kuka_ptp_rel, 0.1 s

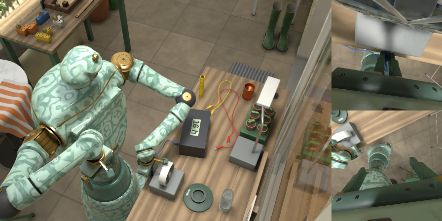R joints 135 52 -97 129 -94 116 -142, 299 -198 405, 0 0 -100, 0 -100 0, 110. L joints 78 17 -109 113 90 -91 140, 317 34 48, 6 1 -100, 19 -98 0, 11. Torso joints 416. Base. Camera 821 -502 1511, -36 48 -80, 82 57 -2

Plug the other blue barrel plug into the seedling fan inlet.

R: PTP_REL {A1 -0.04, A2 -0.07, A3 -0.04, A4 -0.09, A5 -0.03, A6 -0.01, A7 -0.03}
L: PTP_REL {A1 -0.04, A2 0.17, A3 0.14, A4 -0.46, A5 0.06, A6 0.20, A7 -0.72}
L: GRIP(0.1)
